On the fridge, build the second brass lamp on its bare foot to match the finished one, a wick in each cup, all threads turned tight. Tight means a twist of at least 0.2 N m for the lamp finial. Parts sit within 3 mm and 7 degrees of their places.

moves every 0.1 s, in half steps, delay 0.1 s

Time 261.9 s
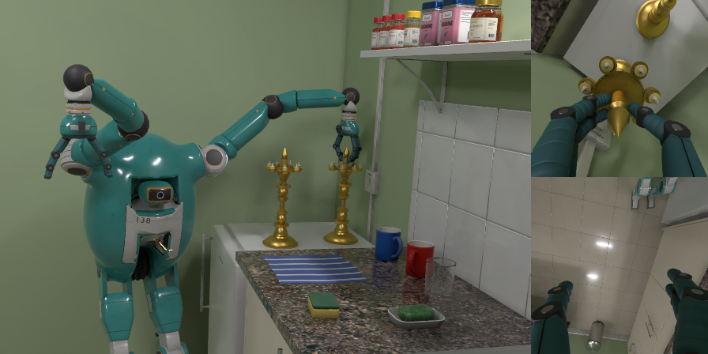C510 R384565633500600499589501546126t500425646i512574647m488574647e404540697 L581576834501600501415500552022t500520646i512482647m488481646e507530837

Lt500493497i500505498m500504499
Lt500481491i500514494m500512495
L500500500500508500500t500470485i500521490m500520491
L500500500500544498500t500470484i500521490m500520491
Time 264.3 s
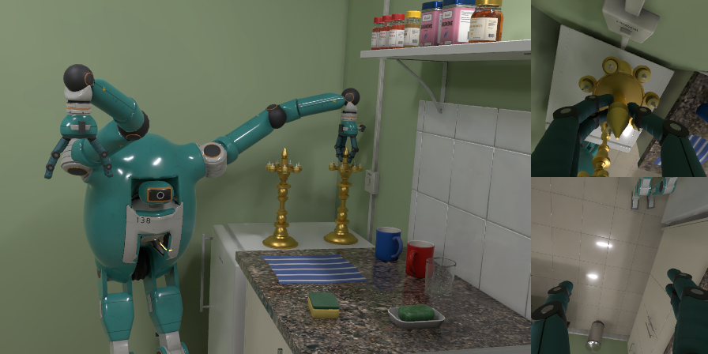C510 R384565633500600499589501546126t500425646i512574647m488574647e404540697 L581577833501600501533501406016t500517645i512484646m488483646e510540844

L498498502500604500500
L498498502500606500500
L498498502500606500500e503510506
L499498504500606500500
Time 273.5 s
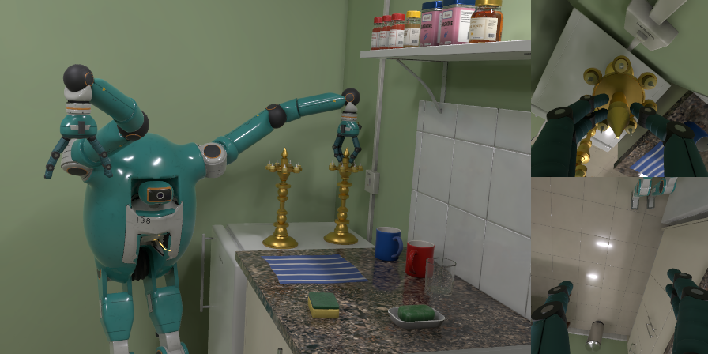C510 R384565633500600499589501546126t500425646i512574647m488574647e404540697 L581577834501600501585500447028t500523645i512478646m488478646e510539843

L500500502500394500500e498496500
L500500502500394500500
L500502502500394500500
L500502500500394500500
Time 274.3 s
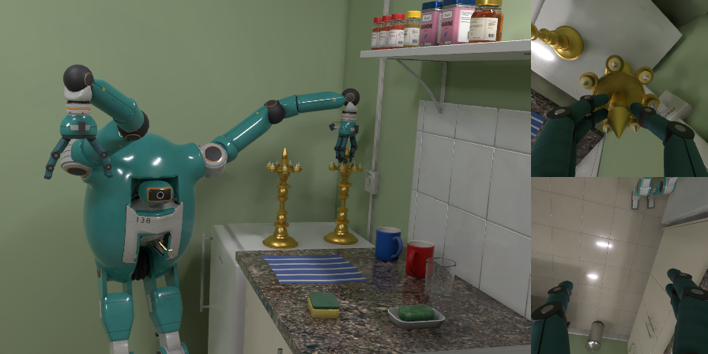C510 R384565633500600499589501546126t500425646i512574647m488574647e404540697 L582577834501600501550498587028t500523645i512478646m488478646e509535841

L498502500500394500500
L498500500500394500500
L498500500500394500500
L500500500500394500500t500497500i500503500m500504500
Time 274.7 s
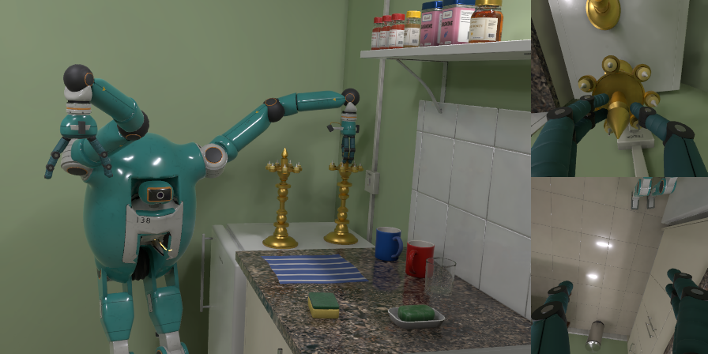C510 R384565633500600499589501546126t500425646i512574647m488574647e404540697 L581577834501600501472499596028t500523645i512478646m488478646e508532839

L500500500500394500500t500496500i500504500e497492492
L500500500500402500500t500496500m500504500
L498500500498438500500t500496500i500504500m500505500
Lt500501500i500504500
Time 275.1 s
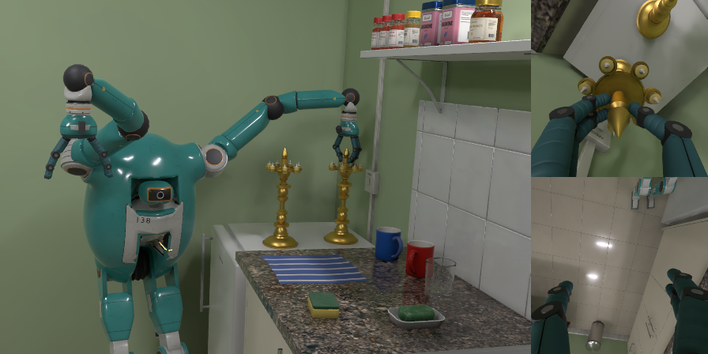C510 R384565633500600499589501546126t500425646i512574647m488574647e404540697 L581577834501600501415500552022t500520645i512481646m488481646e507531838

Lt500494498i500504499m500504499
Lt500482492i500513495m500513494
L500500500500508500500t500470485i500521491m500522490
L500500500500544500500t500469483i500523489m500523489
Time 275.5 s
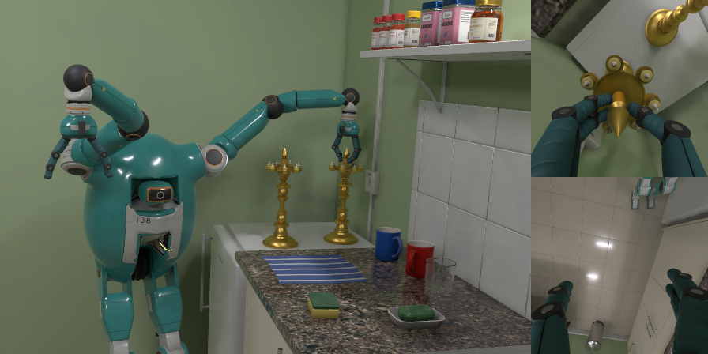C510 R384565633500600499589501546126t500425646i512574647m488574647e404540697 L581577834501600501413500550018t500518645i512483646m488484646e507531838

L500498500500584500500t500469483i500524489m500523489
L502498500500602500500
L502498498500606498500t500471484
L502498498500606498500m500523490
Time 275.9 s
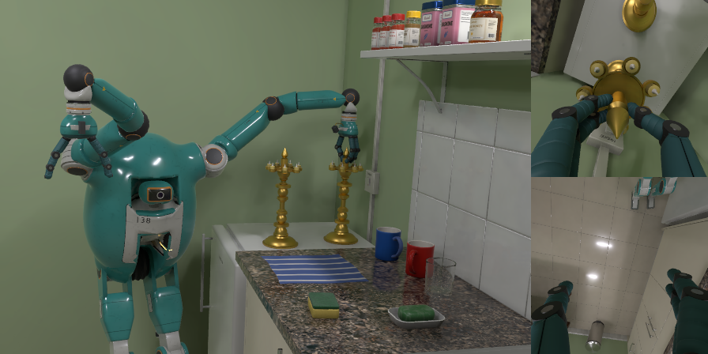C510 R384565633500600499589501546126t500425646i512574647m488574647e404540697 L581577835500600501458500591016t500517644i512483646m488484646e508532840

L502498498500606500500e506516511
L500498498500606500500
L500498498500606500500
L500498498502606500500t500472485i500523490m500522490
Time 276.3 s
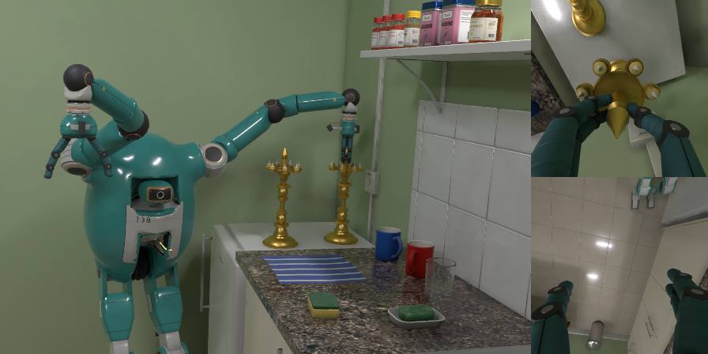C510 R384565633500600499589501546126t500425646i512574647m488574647e404540697 L582577834501600500537499593016t500517644i512483646m488484646e509535842

L500498498500606500500
L498498498500606500500
L498498498500606500500
L498498498500606500500e503514508
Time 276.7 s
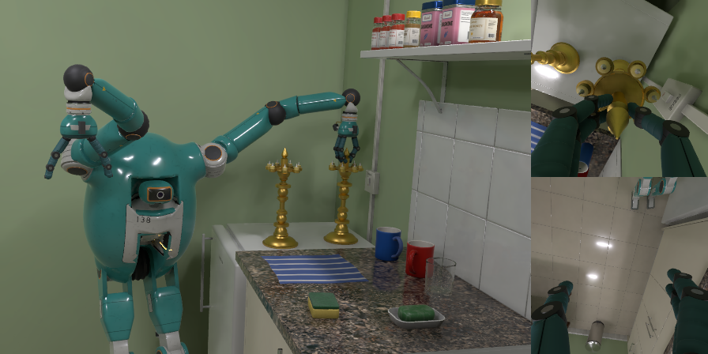C510 R384565633500600499589501546126t500425646i512574647m488574647e404540697 L582577834501600501593499538016t500517644i512483646m488484646e509537842

L498498498500606500500
L498498500500606500500
L498498500500606498500
L498498500500606498500
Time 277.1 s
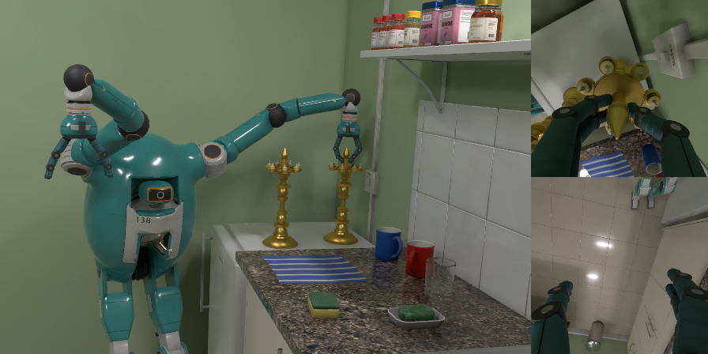C510 R384565633500600499589501546126t500425646i512574647m488574647e404540697 L582577834500600501591500459016t500517644i512483646m488484646e510539844

L498498500500606500500t500473486i500522491m500521491
L498498500500606500500
L498498502500606500500e501510506
L498498502500606500500
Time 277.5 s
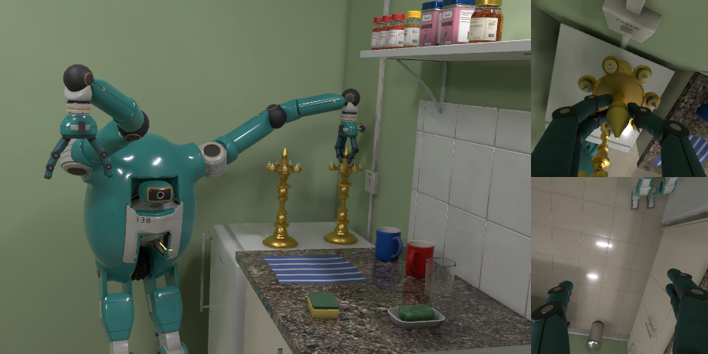C510 R384565633500600499589501546126t500425646i512574647m488574647e404540697 L581577833501600501534501406016t500517644i512483646m488484646e510540845

L498498502500606500500
L498498502500606500500
L498498502500606500500
L498498502500606500500
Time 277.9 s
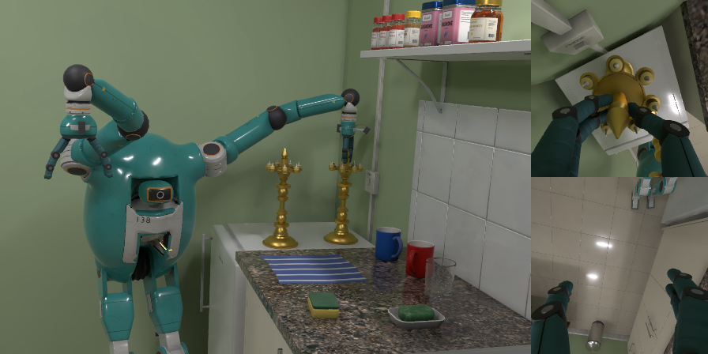C510 R384565633500600499589501546126t500425646i512574647m488574647e404540697 L581577834501600501456501410016t500517644i512483646m488484646e511541845

L501498504500606500500t500480491i500517494m500516494e505512503
L501498504498606500500t500493497i500506498m500505498
L500498502498600500500t500501500i500499500m500499500
L500498502500562500500t500502500i500498500m500498500
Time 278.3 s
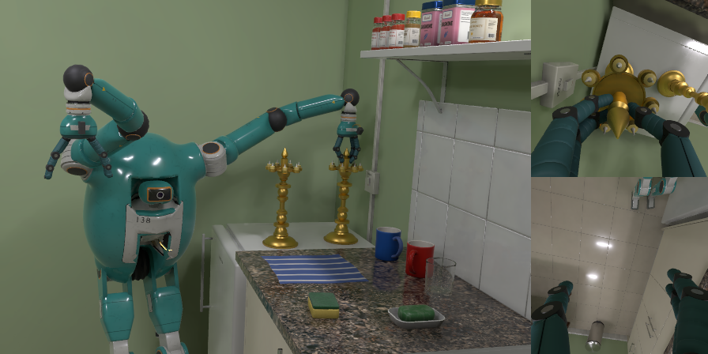C510 R384565633500600499589501546126t500425646i512574647m488574647e404540697 L581577834501600501405501470018t500518645i512483646m488484646e511543846

Lt500502500i500497500m500497500
L500500500500504500500t500502500m500497500
Li500498500
hold
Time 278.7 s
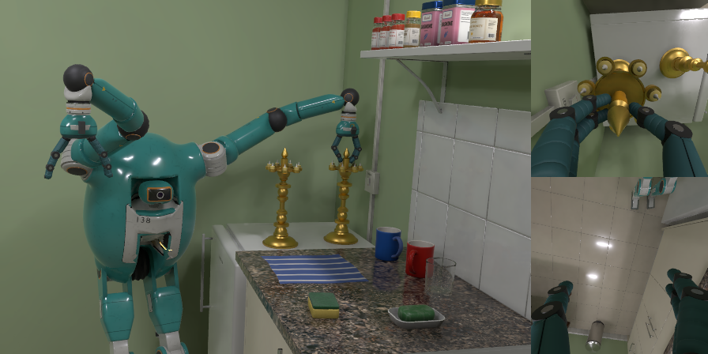C510 R384565633500600499589501546126t500425646i512574647m488574647e404540697 L581577834501600501401501488024t500521645i512480646m488481646e511543846

L500500498500492500500m500498500
L500500498500454500500t500501500i500499500m500497500
L500500500500416500500t500502500i500499500
L500500500500400500500i500499500
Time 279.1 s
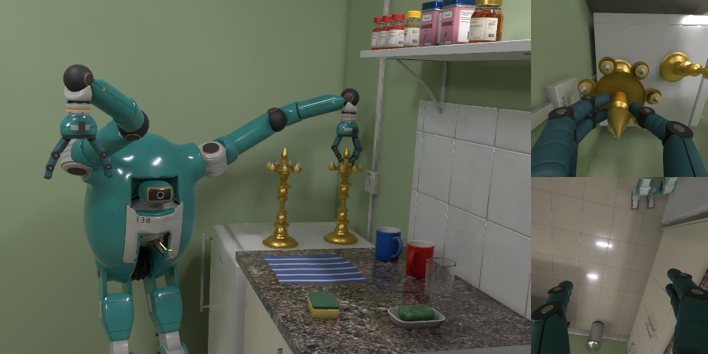C510 R384565633500600499589501546126t500425646i512574647m488574647e404540697 L581577834501600501406501465026t500522645i512479646m488479646e511542846

L500500498500396500500i500499500e500498498
L500500500500396500500
L502500500500396500500
L502498500500394500500
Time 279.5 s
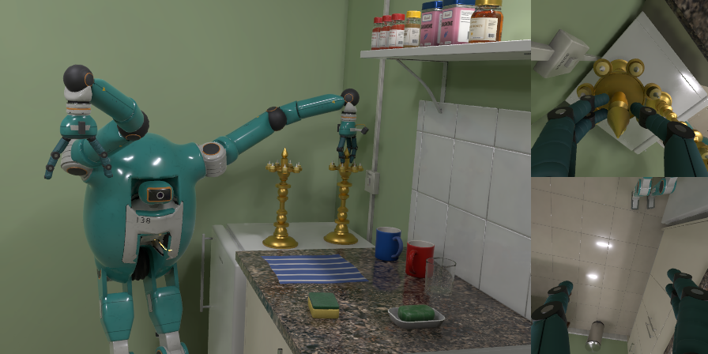C510 R384565633500600499589501546126t500425646i512574647m488574647e404540697 L581577834501600501459501409029t500524645i512478646m488478646e511541845

L500500498500394500500
L500500500500396500500e498498500
L502500500500396500500
L502500500500396500500
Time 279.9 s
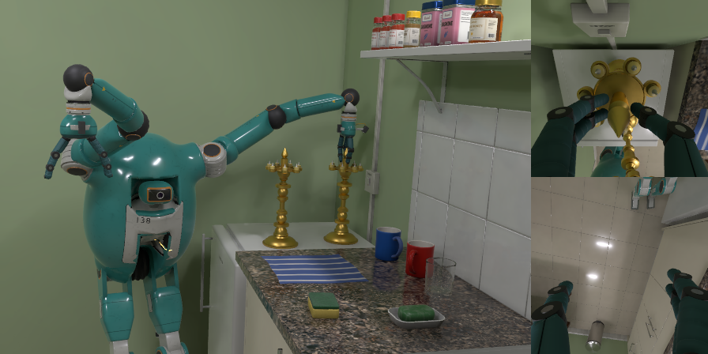C510 R384565633500600499589501546126t500425646i512574647m488574647e404540697 L581577834501600501537500407029t500524645i512478646m488477646e510540844

L502500500500396500500t500497500i500504500m500503500
L500500500500396500500t500496500i500505500m500504500
L500500502500402500500
L500500502500440500500t500496500i500505500m500504500
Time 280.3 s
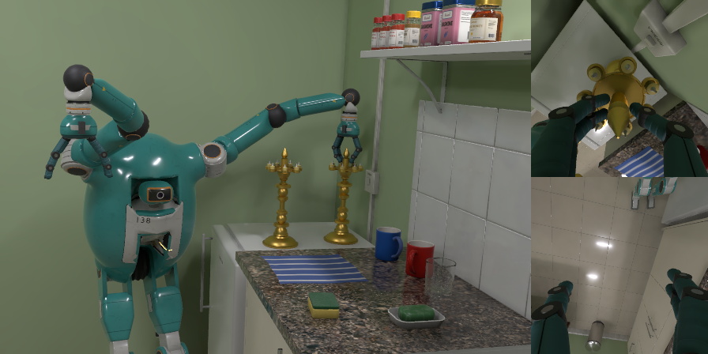C510 R384565633500600499589501546126t500425646i512574647m488574647e404540697 L581577834501600501592500460024t500521645i512481646m488480646e510538843

L500500500500480500500t500501500m500504500
Lt500490496i500508497m500507497
L500500500500500500500t500479491i500515494m500515494
L500500500500508500500t500470485i500522490m500521491
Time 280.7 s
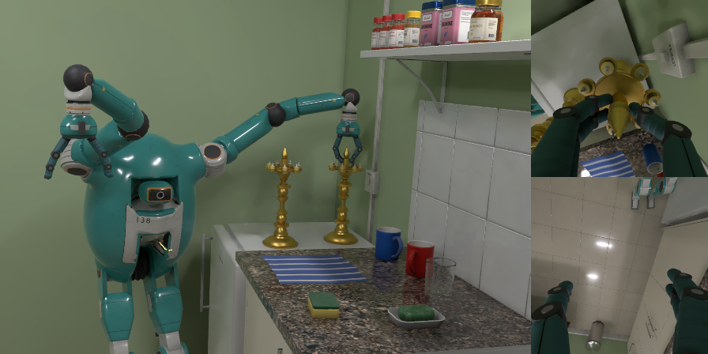C510 R384565633500600499589501546126t500425646i512574647m488574647e404540697 L581577834501600501597499477019t500519645i512484646m488483646e510538843

L500498500500546500500e503510506
L498498498500586500500t500477489i500518492m500517493
L498498498500604500500t500479490i500517493m500516494
L498498500500608500500t500478489i500519492m500517493
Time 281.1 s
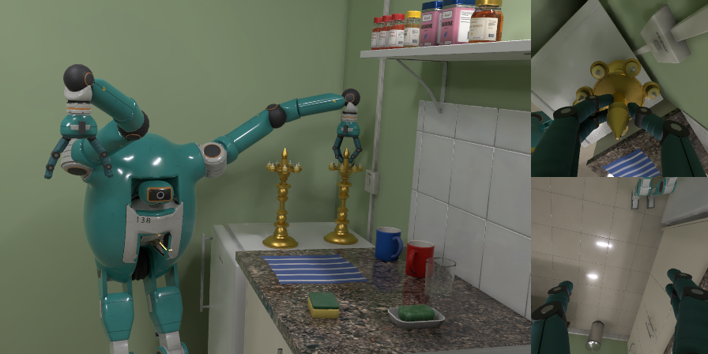C510 R384565633500600499589501546126t500425646i512574647m488574647e404540697 L582577834501600501578500438016t500517644i512484646m488484645e510540844

L498498500500610500500t500475487i500521491m500519492
L496498501500610500500t500472486i500523490m500521491
L496498501500608500500t500471484i500524489m500522490
L498498502500608500500e503512506
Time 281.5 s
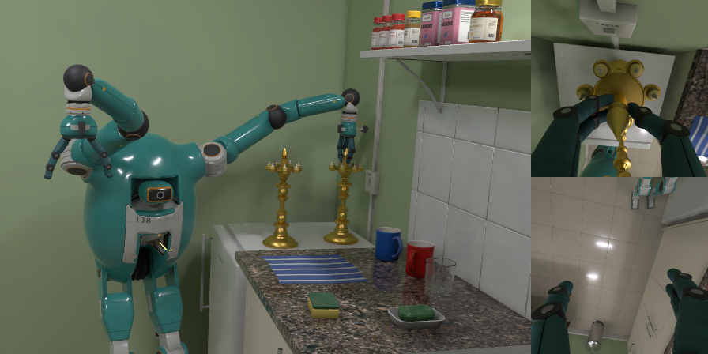C510 R384565633500600499589501546126t500425646i512574647m488574647e404540697 L581577834501600501507501400016t500517644i512484646m488484645e510541845

L498498502500608500500t500472485i500523489
L498498502500608500500m500521491
L498498502500608500500
L498498502500608500500t500478490i500517493m500516494
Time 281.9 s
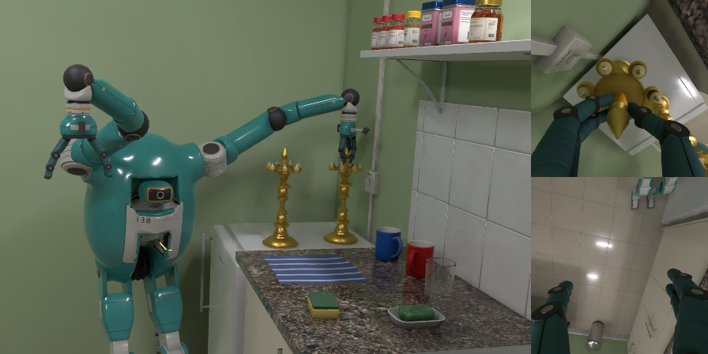C510 R384565633500600499589501546126t500425646i512574647m488574647e404540697 L581577834501600501432501427016t500517644i512484646m488484645e511542846

L499498504500610500500t500492497i500506498m500506498
L501498504500602500500t500501500i500499500m500499500
L500498502500562500500t500502500i500498500m500498500
L500500502500522500500t500503500i500497500m500497500
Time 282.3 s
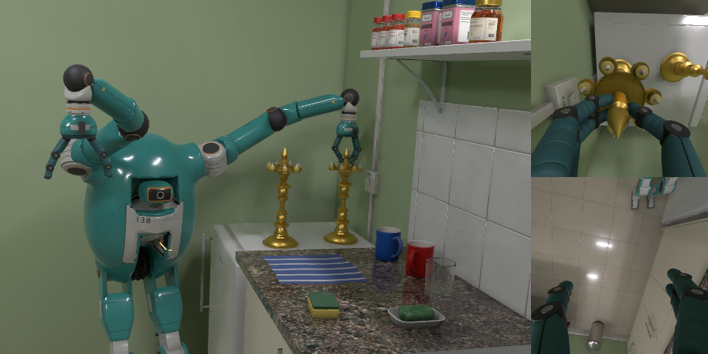C510 R384565633500600499589501546126t500425646i512574647m488574647e404540697 L581577834501600501400501494020t500520645i512483646m488483646e511543846

hold
L500500500m500498500
L500500498500492500500
L500500498500458500500t500499500e502506500
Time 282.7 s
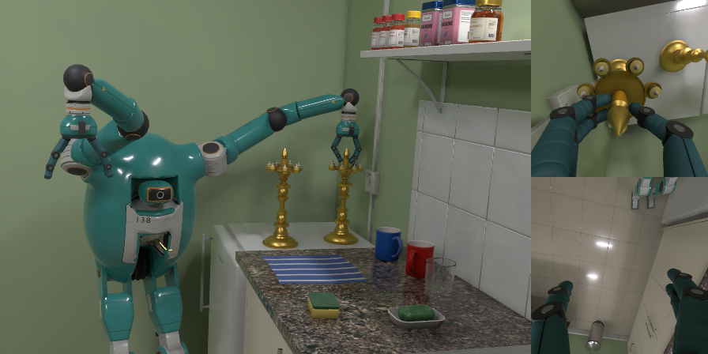C510 R384565633500600499589501546126t500425646i512574647m488574647e404540697 L581577834501600501400501498024t500522645i512480646m488480646e511543846

L500500500500420500500i500498500
L500500500500402500500t500501500m500499500
L500500500500400500500i500498500m500498500
L500500498498400500500
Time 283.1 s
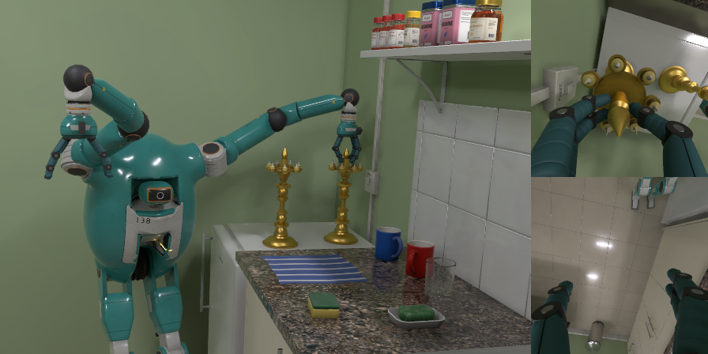C510 R384565633500600499589501546126t500425646i512574647m488574647e404540697 L581577834501600501419502442025t500522645i512479646m488479646e511542845

L500500498500400500500i500499500
L500500500500400500500t500501500e500498500
L502500500500400500500
L502500500500400500500
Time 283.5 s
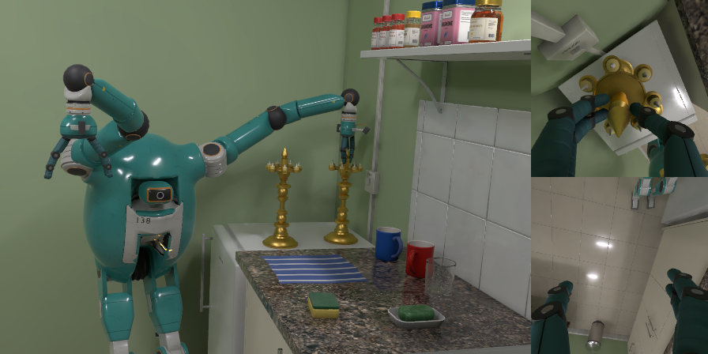C510 R384565633500600499589501546126t500425646i512574647m488574647e404540697 L581577834501600501481501402028t500523645i512478646m488478646e511541845

L502500500500400500500
L500500500500398500500
L500500500500398500500
L500500500500400500500e498498500
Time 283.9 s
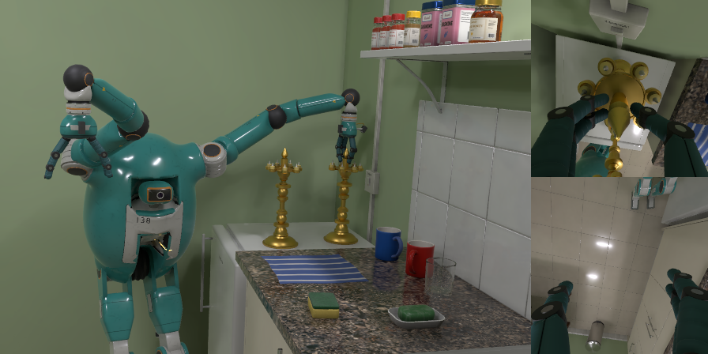C510 R384565633500600499589501546126t500425646i512574647m488574647e404540697 L581577834500600501555500416028t500523645i512478646m488478646e510539844

L502500500500400500500
L502500500500400500500
L500500500500400500500
L500500500500400500500
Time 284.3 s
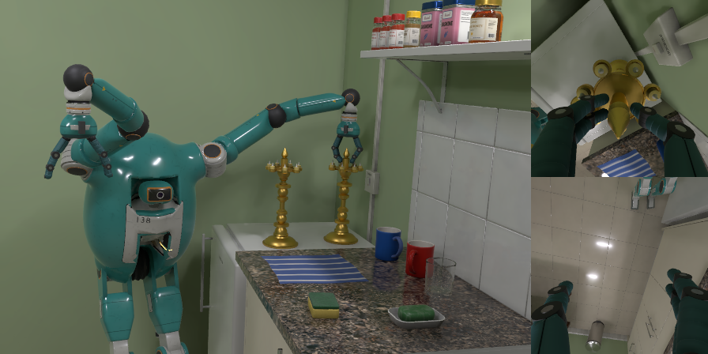C510 R384565633500600499589501546126t500425646i512574647m488574647e404540697 L582577834501600501597500478028t500523645i512478646m488478646e510538843

L500500500500400500500t500497500i500504500m500503500
L500500502500400500500i500505500e497496496
L500500502500406500500t500496500m500504500
L500500502500442500500t500496501i500505500m500504501
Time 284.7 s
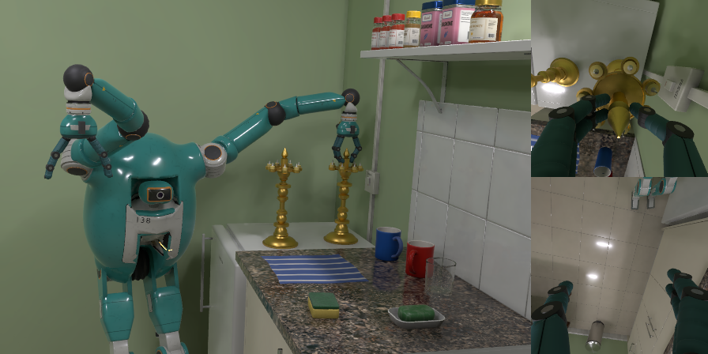C510 R384565633500600499589501546126t500425646i512574647m488574647e404540697 L582577834501600501586499550023t500521645i512481647m488480646e509537842

L500498500500480500500i500502500
Lt500502500i500499500m500504500
Lt500493497i500506498m500505498
L500502500500508500500t500480491i500516494m500514494
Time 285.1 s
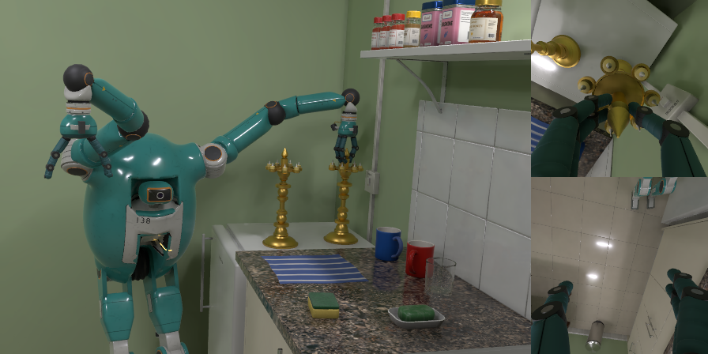C510 R384565633500600499589501546126t500425646i512574647m488574647e404540697 L582577834501600501576499565021t500521646i512482647m488482647e509537842

L500502500500540500500t500474488i500520492m500517492
L500500500500574500500t500476489
L500500500500590500500i500519492
L498500500500594500500m500516494
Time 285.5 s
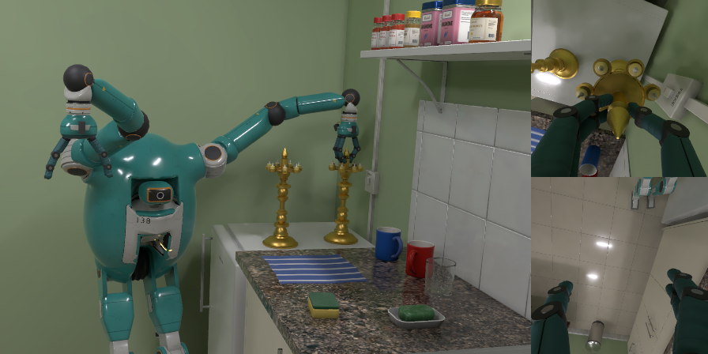C510 R384565633500600499589501546126t500425646i512574647m488574647e404540697 L582577834501600501595499532017t500518645i512483646m488484646e509538843

L498500500500594500500
L498500500500594500500t500475488i500520492m500517493
L498500500500594500500t500472486i500523490m500520492e503512508
L498502500500586500500t500470483i500525488m500522490
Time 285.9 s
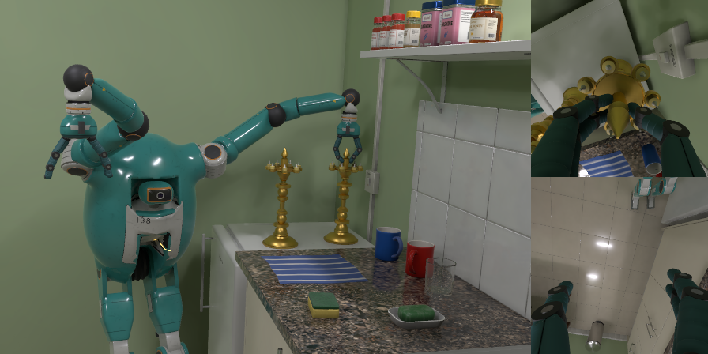C510 R384565633500600499589501546126t500425646i512574647m488574647e404540697 L582577834501600501592500462016t500518645i512484646m488485646e510539844

L500502500500554500500t500468482i500526488m500523490
hold
hold
hold
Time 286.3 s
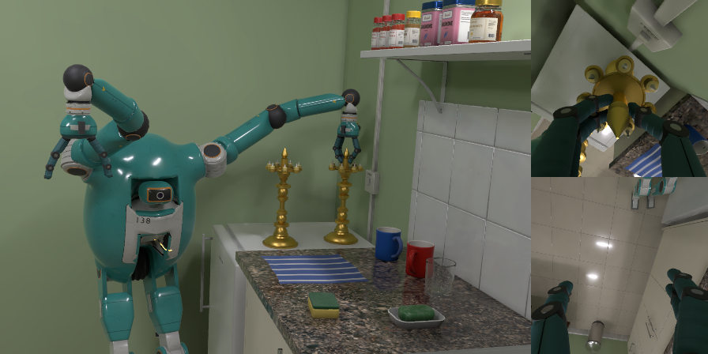C510 R384565633500600499589501546126t500425646i512574647m488574647e404540697 L581577834501600501575500434016t500517645i512484646m488485646e510540844

L498500502500544500500
L498500502500580500500
L498500502500558500500
L500500502500522500500
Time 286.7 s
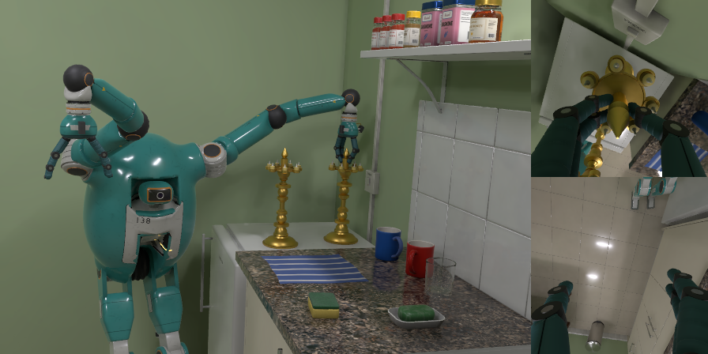C510 R384565633500600499589501546126t500425646i512574647m488574647e404540697 L581577834500600501549501413016t500517645i512484646m488485646e510540844

hold
hold
L498500502500542498500
L498500502500578498500
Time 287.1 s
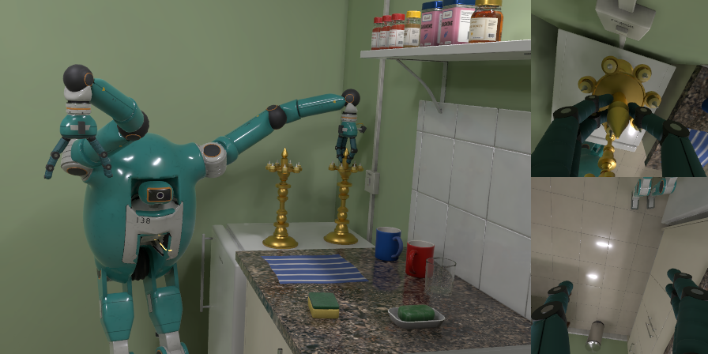C510 R384565633500600499589501546126t500425646i512574647m488574647e404540697 L581577834500600501541501409016t500517645i512484646m488485646e510540845

L500500502500558500500
L500500502500522500500
hold
hold
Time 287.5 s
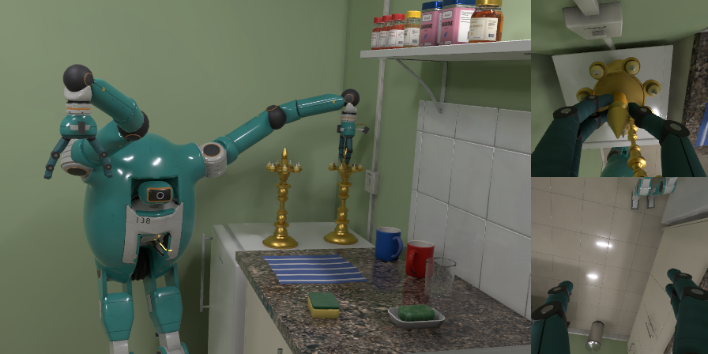C510 R384565633500600499589501546126t500425646i512574647m488574647e404540697 L581577834501600501509501400016t500517645i512484646m488486646e510541845

L500500502500544500500
L500500502500580500500
L500500502500560500500
hold
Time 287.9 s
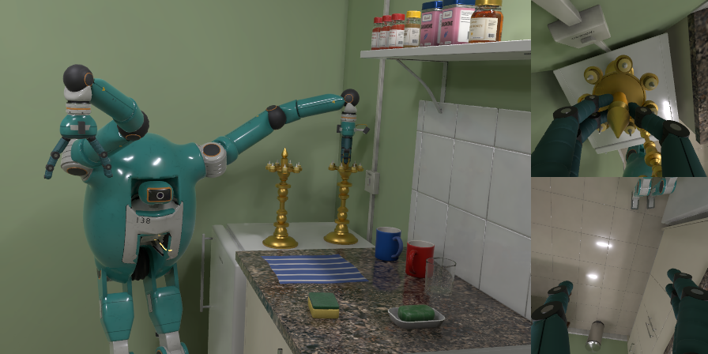C510 R384565633500600499589501546126t500425646i512574647m488574647e404540697 L581577834501600501475501403016t500517645i512483646m488486646e510541845

hold
hold
L500500502498544500500e503510504
L500500502498580500500
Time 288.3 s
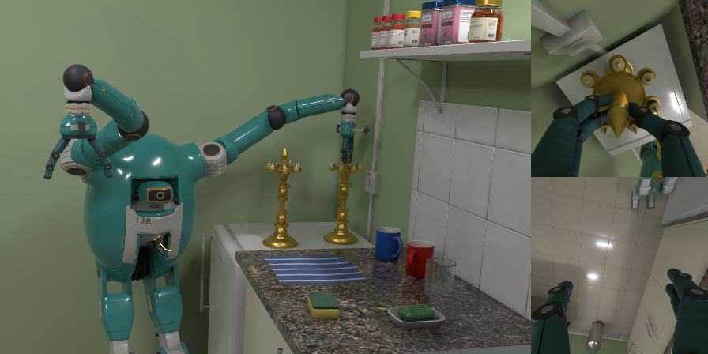C510 R384565633500600499589501546126t500425646i512574647m488574647e404540697 L581577834501600501467501406016t500518645i512483646m488486646e510542845

L502500502500560500500
L502500500500524500500
hold
Li500528487m500520490
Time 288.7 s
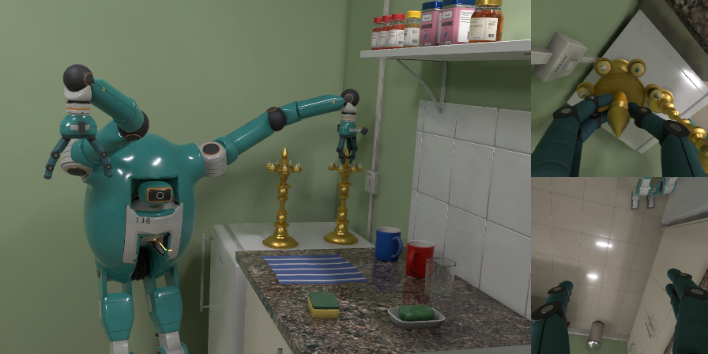C510 R384565633500600499589501546126t500425646i512574647m488574647e404540697 L581577834501600501437501422015t500517645i512483646m488486646e511542846

L502500500500508500500
L502500500500544500500
L502500500500576500500
L504500499500558498500
